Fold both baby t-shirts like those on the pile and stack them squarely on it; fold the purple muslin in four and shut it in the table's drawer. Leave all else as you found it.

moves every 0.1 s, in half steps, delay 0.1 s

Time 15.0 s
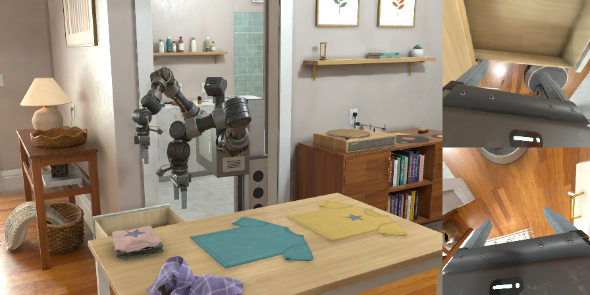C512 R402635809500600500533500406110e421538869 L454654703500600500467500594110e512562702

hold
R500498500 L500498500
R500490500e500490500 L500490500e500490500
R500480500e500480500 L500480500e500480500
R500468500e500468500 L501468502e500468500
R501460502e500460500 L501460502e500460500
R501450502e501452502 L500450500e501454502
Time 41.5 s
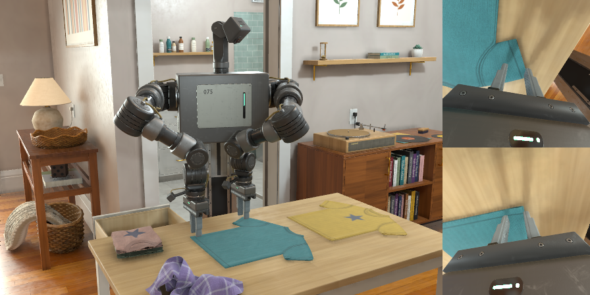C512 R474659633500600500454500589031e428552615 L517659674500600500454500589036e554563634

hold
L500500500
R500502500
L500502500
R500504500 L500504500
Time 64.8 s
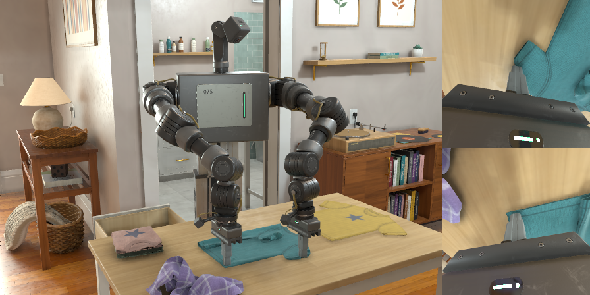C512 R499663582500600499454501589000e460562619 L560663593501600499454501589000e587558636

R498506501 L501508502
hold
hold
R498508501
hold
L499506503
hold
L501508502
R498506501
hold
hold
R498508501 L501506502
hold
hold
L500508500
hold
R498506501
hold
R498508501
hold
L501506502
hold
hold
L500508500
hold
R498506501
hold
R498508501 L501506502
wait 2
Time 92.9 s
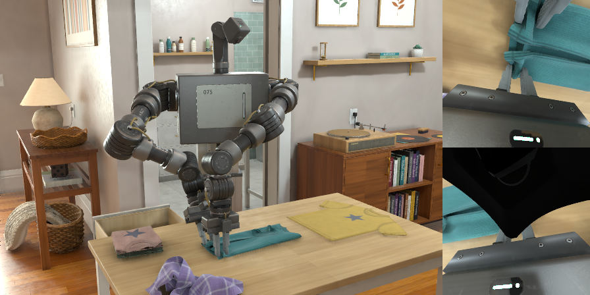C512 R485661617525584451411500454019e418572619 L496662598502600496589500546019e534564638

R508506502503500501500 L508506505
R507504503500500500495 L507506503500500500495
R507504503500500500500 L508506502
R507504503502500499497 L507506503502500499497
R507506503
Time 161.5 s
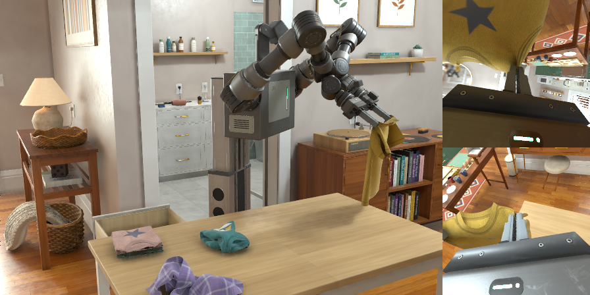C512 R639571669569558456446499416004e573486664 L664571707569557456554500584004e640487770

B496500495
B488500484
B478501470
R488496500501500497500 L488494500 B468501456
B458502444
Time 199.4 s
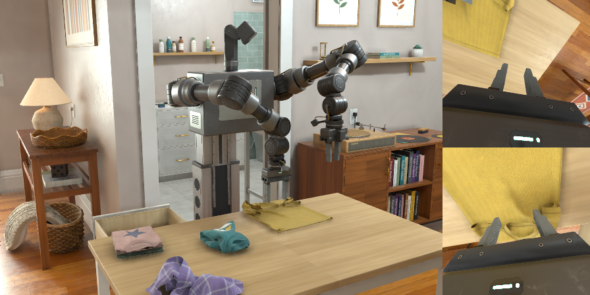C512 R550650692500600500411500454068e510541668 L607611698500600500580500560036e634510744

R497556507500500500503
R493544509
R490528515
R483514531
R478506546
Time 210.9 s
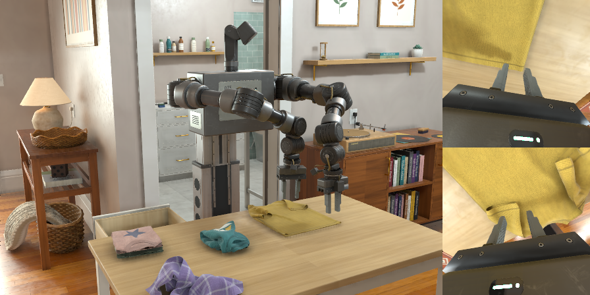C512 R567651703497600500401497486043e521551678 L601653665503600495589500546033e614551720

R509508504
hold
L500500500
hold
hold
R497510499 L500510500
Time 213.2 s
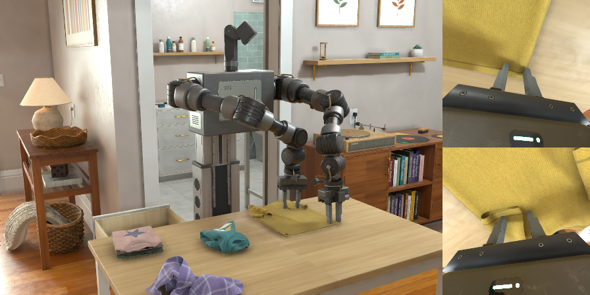C512 R567662704497600500401497488043e523559681 L602662664503600493589500546032e611559719

L500506500
R500504500
hold
hold
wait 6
R500504500500500500494 L498506501500500500495
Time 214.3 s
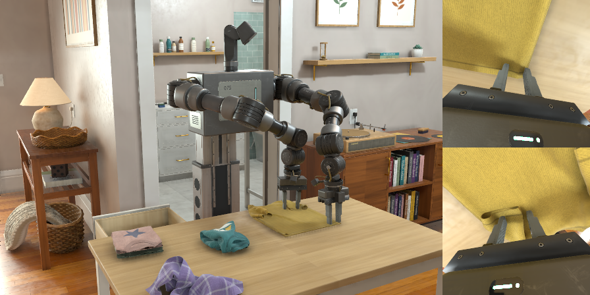C512 R567662704498600500401498488043e523560681 L602662664503600493589500546032e611559719

R503504501 L497506499
R505504501500500500489 L496506498502500499492
R505502501 L496504498
R504504500501500502494 L496506498500500500497
R507504500 L495506499
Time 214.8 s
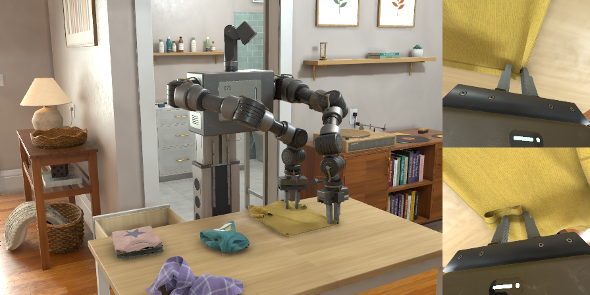C512 R568662705498600500401498488026e523560681 L601662664503600494589500546018e610560719

R507504500498500501495 L495506499500500500497
R507504500 L493506497
R506502499500498500495 L493506497500500500496
R506504499
R506504499501500502495 L495506499500500500497
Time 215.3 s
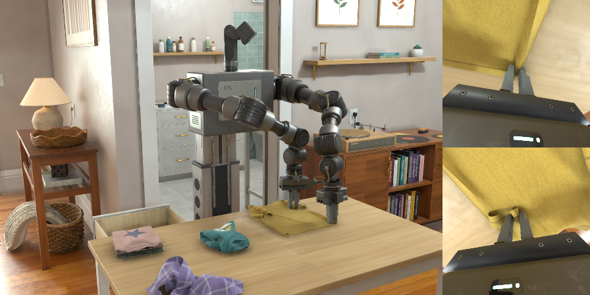C512 R569662705498600499401498487015e525560682 L600662663503600493589500546011e609560718

R507504500 L495506499
R507504500500500500497 L495506499500500500497
R507504500 L495506499
R506504499500500500495 L495506499
R504504500
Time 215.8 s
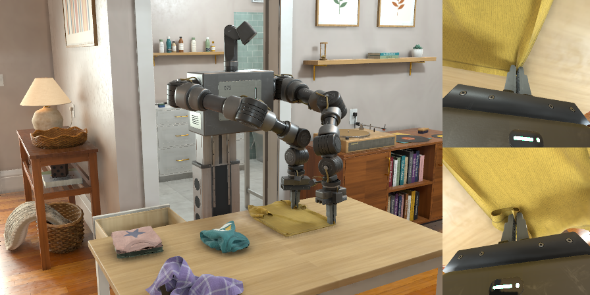C512 R571662705498600500401498487003e526560684 L599662663503600493589500546004e609560718

hold
L500506500500500500490
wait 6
Le500512500
L499504498e503524505
Le508538509
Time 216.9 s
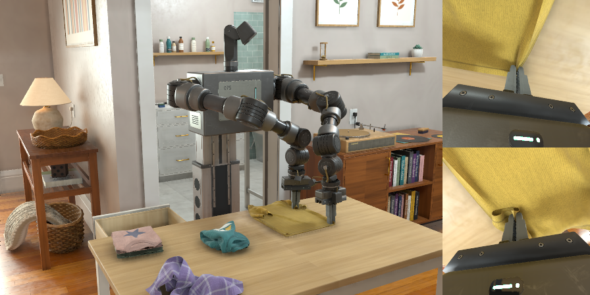C512 R571662705498600499401498487003e526560684 L599662663504600493589500546003e609560718

Le506546510
Le504548511
Le502542511
R500502500 Le499542510
Le497542511
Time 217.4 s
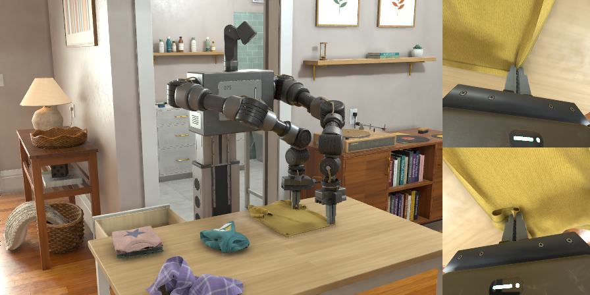C512 R571662705498600499401498487003e526560684 L599662662503600493589500546003e610570721

Le494542510
Le493538509
Le492538510
Le489538509
Le489536509
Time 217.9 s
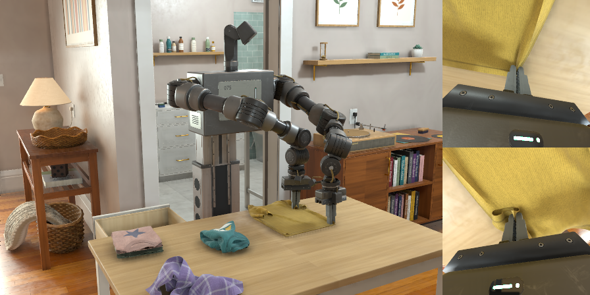C512 R571662705498600499401498487003e526560684 L599662662503600493589500546003e609580724

Le489534509
Le487534510
Le485534509
Le485534509
Le483534510
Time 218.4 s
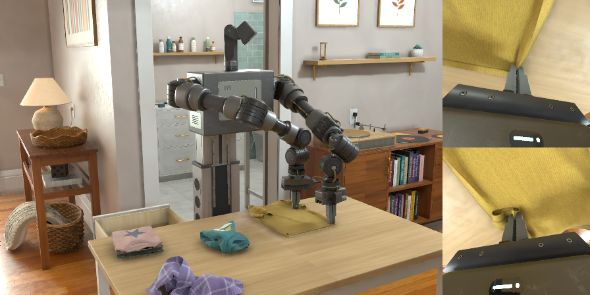C512 R571662705498600499401498487003e526560684 L599662662503600493589500546003e607587726

Le481536511
Le481534511
L500504500e479536512
Le477534512
Le475536513
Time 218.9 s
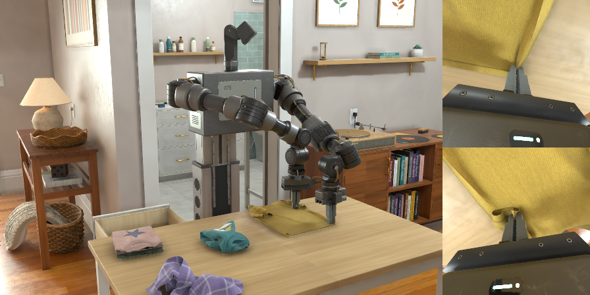C512 R571662705498600499401498487003e526560684 L599663662503600493589500546003e601596728

Le471538515
Le470538516
R500500500500502500500 L498502501e475528513
R497494499500506500500 L498498501e482516506
R493486497500510500500 L497492499e488504500
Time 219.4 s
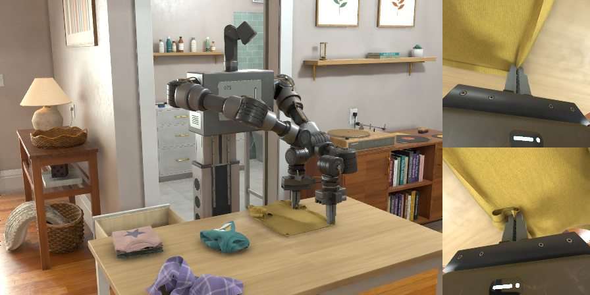C512 R571662705498600499401498488003e526560684 L599662662503600493589500546003e596602731

R489478493500516500500 L493486497502500499500e489496493
R482470492500520500500 L490480494502500496500e484490489
R474468492500522500500 L488478496505500492500e479488484
R471472490502524499500 L487480494507500491500e478486483
R468476489502524499500 L486482492510500489500e477484481
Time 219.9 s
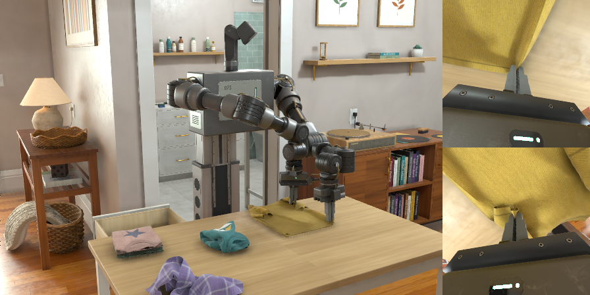C512 R568657704498600500400498501003e522557679 L597659662506600495589497546003e593601729

R465480488500524500500 L485486490510500489500
R463486489500524500500 L482488492510500489500
R462494488500526500500 L482492492510500489500
R462500488500524500500 L482498492510500489500
R464506487500524500500 L483502491507500489500
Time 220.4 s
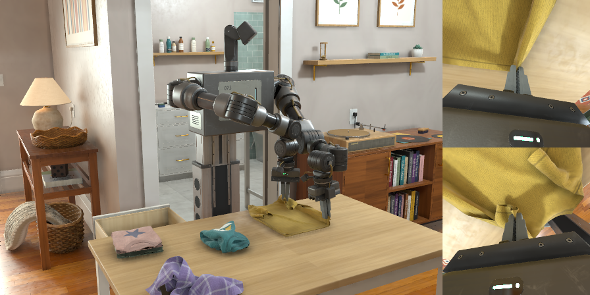C512 R559652701499600500402499522003e514556672 L593656660514599503588486545003e588596724

R465512488500524500500 L486506492507500489500
R468518489500526500500 L484510493508500490500
R472522491500524500500 L487512494508498490500
R479524492499522498500 L490514494508498490500
R484522496499518498500 L495514496506500490500
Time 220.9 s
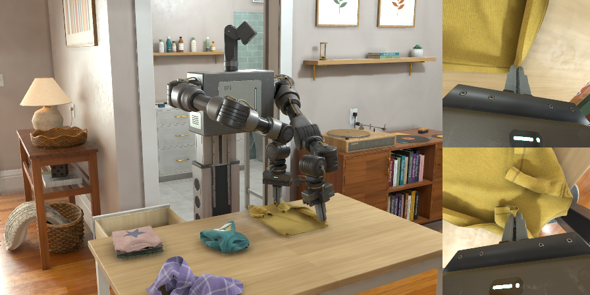C512 R551656698499600500410499543003e506561666 L589658658523597512586474544003e584589720

R491518496500514500500 L496510498505500492500
R495512499500510500500 L497506499e490500499
L499502498
R500502500
hold
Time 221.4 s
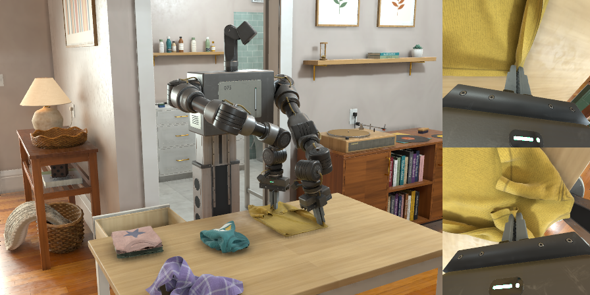C512 R549659697500600500414500551003e505563666 L588660657527595515585469544003e582588719

hold
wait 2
R498498501500500500510 L500500500500500500510
R495498503500500500514 L497500499498500501509
R491498505 L495498499496500505500
R490498506500500500512 L492496498495500508517
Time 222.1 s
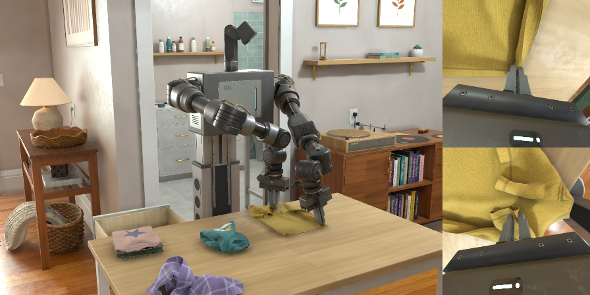C512 R549659697500600500414500551017e505563666 L588660657527595514585470544003e582588719

R490498506 L492496498494502510500
R490498506500500500505 L492496498496502509521
R490500506 L493498497497500507500
R493500504 L496498498498500504500
L497498499498500504500
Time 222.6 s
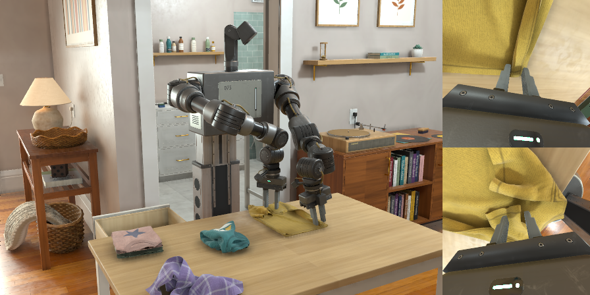C512 R546659699500600500414500551034e503563665 L586659656520597510587477544024e583591720

hold
hold
L500500500
hold
R498496501 L496500498
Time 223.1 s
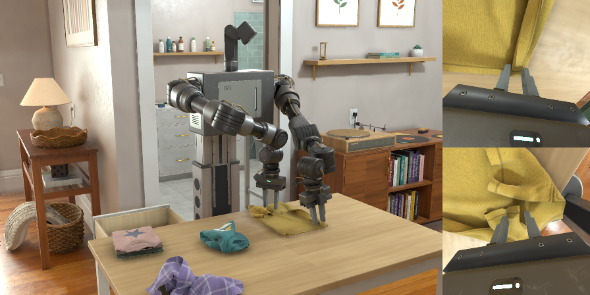C512 R546659699500600500414500551034e503563665 L586659656519598509587479544024e584591721

R498488501 L492498495499500503500
R497474502 L487496494497500507500
R494460501500496500500 L483492491494500510500
R489448497500488500500e494454490 L482488492493500511500
R486438492500476500500e486440485 L485480495494498510500
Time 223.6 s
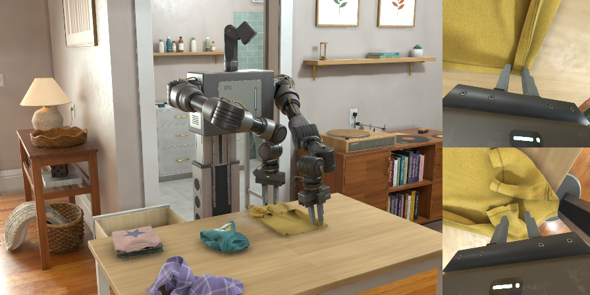C512 R545653699500600500413500550034e503560664 L584658655514599507588484545024e583591720

R484436484500468500500e485430486 L490474499496500509500
R481438476501466502500e480418486 L493466500498500508500e497500499
R480442470501466502500e474424488 L494462501497500507500e493500500
R478448467500468500500e466440485 L493460504499500505500e489504497
R482456469500474500500 L498462504498500504500e489496497
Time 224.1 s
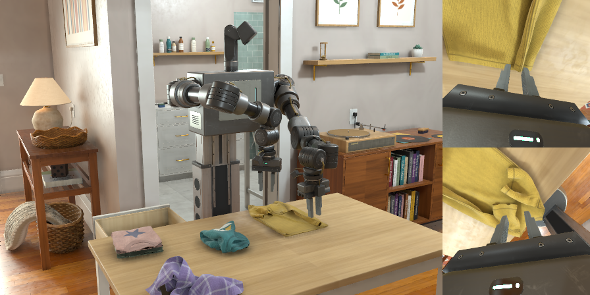C512 R540638694500600500403500525034e499543661 L581650654507600503589492546024e583592721

R484472477500482500500 L498474504499500503500e491498496
R491484485501490502500 L499484503e495498499
Le499498498
L501498502500500500500
R500500500500500500500
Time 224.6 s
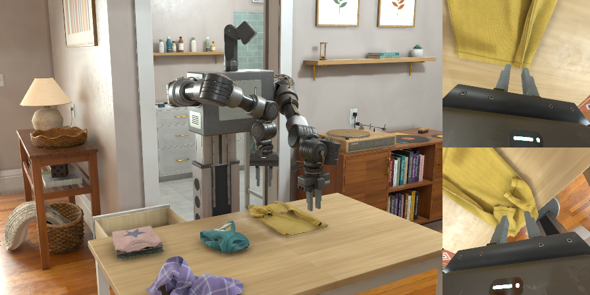C512 R538633689500600500401500514034e493536659 L581646655505600503589494546024e581591720

hold
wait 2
L498500501
hold
L498498501
hold
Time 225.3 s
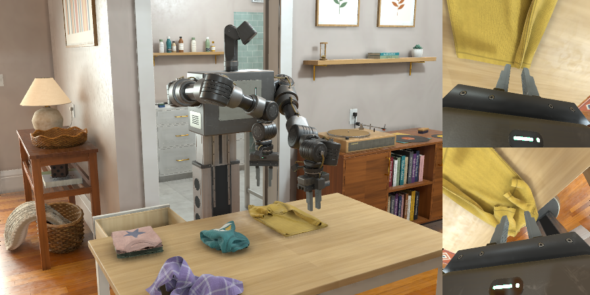C512 R538633689500600500401500514034e493536659 L581646655505600503589494546024e580591720

hold
hold
hold
L499500498e512482493
Le524466486
Le526456482
